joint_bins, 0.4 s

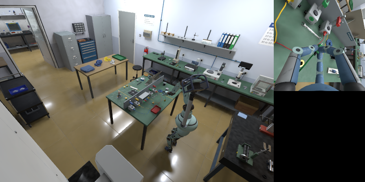R joints 20 18 135 -4 -33 68, 507 -179 181, 77 -25 -59, -4 -93 35, 5, tips 0 -12 145, 4 3 141, -11 8 145. Torso joints 308. Base. Camera -222 1513 1551, 50 -62 -61, -76 -65 5

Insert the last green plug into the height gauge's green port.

122 154 95 80 146 147 0 128 128 128 129 129 130 129 127 128 128 128 128 128
